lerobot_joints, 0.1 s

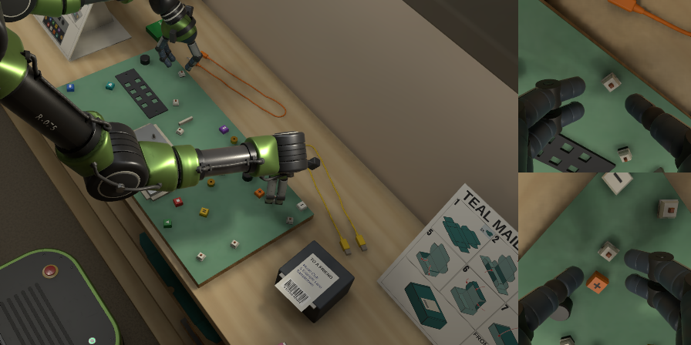R joints 15 19 61 40 -68 101, 598 -296 64, 0 0 -100, -62 -79 0, 33, tips 0 -26 146, 12 24 147, -12 24 147. L joints -1 23 56 38 -60 110, 631 153 68, 0 0 -100, 54 -84 0, 33, tips 0 26 146, 12 -24 147, -12 -24 147. Torso joints 804. Base. Camera -6 -851 1215, 42 42 -80, 80 -60 10
{"right_j1.pos": 15.4, "right_j2.pos": 19.1, "right_j3.pos": 61.1, "right_j4.pos": 39.8, "right_j5.pos": -67.9, "right_j6.pos": 101.4, "right_grip.pos": 26, "right_thumb_x.pos": 0.0, "right_thumb_y.pos": -26.0, "right_thumb_z.pos": 145.5, "right_index_x.pos": 11.5, "right_index_y.pos": 24.3, "right_index_z.pos": 146.9, "right_middle_x.pos": -11.5, "right_middle_y.pos": 24.3, "right_middle_z.pos": 146.9, "left_j1.pos": -0.9, "left_j2.pos": 22.9, "left_j3.pos": 56.2, "left_j4.pos": 38.1, "left_j5.pos": -60.2, "left_j6.pos": 109.6, "left_grip.pos": 26, "left_thumb_x.pos": 0.0, "left_thumb_y.pos": 25.8, "left_thumb_z.pos": 145.7, "left_index_x.pos": 11.5, "left_index_y.pos": -24.0, "left_index_z.pos": 146.6, "left_middle_x.pos": -11.5, "left_middle_y.pos": -24.0, "left_middle_z.pos": 146.6, "t1.pos": 804.1, "forward.pos": 0.0, "left.pos": 0.0, "turn_left.pos": 0.0}

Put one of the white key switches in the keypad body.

{"right_j1.pos": 15.5, "right_j2.pos": 20.5, "right_j3.pos": 58.4, "right_j4.pos": 40.1, "right_j5.pos": -66.7, "right_j6.pos": 100.7, "right_grip.pos": 26, "right_thumb_x.pos": 0.0, "right_thumb_y.pos": -25.4, "right_thumb_z.pos": 146.2, "right_index_x.pos": 11.5, "right_index_y.pos": 24.2, "right_index_z.pos": 147.0, "right_middle_x.pos": -11.5, "right_middle_y.pos": 24.2, "right_middle_z.pos": 147.0, "left_j1.pos": -0.9, "left_j2.pos": 22.8, "left_j3.pos": 56.2, "left_j4.pos": 38.1, "left_j5.pos": -60.2, "left_j6.pos": 109.6, "left_grip.pos": 26, "left_thumb_x.pos": 0.0, "left_thumb_y.pos": 26.0, "left_thumb_z.pos": 145.7, "left_index_x.pos": 11.5, "left_index_y.pos": -24.3, "left_index_z.pos": 146.7, "left_middle_x.pos": -11.5, "left_middle_y.pos": -24.3, "left_middle_z.pos": 146.7, "t1.pos": 804.1, "forward.pos": -0.1, "left.pos": 0.0, "turn_left.pos": 0.0}
